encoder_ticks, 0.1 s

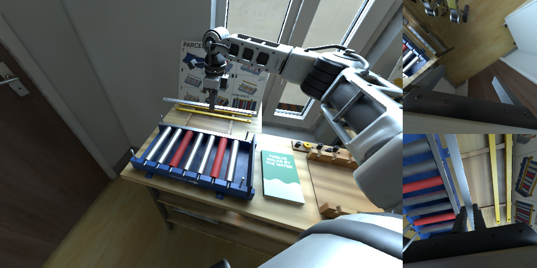R joints 88 40 -82 72 -94 96 -18, 545 -261 140, 0 -1 -100, 78 -63 1, 15. L joints 152 62 -123 103 -60 107 -143, 360 329 340, 0 0 -100, 0 100 0, 110. Torso joints 420. Base. Head -23 44. Camera 116 -32 448, 67 -28 -69, -39 -92 0
3054,2498,1111,2869,983,3140,1838,15,3772,2759,650,3214,1370,3269,419,110,420,0,0,2048,1787,2543

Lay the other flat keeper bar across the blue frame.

3044,2528,1119,3021,998,3149,1960,6,3773,2759,650,3214,1370,3270,419,110,420,0,0,2048,1788,2543
